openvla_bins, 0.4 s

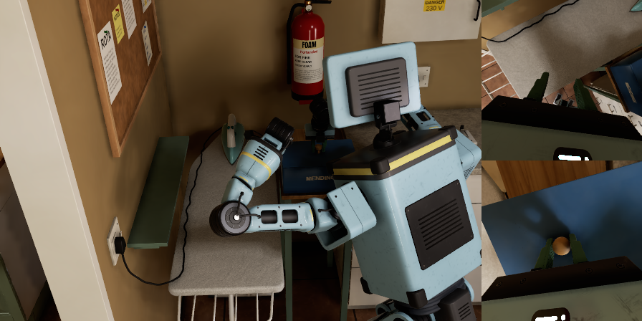R 313 -48 2085, 6 68 73, 100 -4 -4, 30. L 60 47 1694, -27 64 72, 65 -43 62, 50. Base. Camera 2095, -6 -85 -52

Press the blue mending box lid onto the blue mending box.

128 128 128 128 128 128 0 128 128 128 128 128 128 115 128 128 128
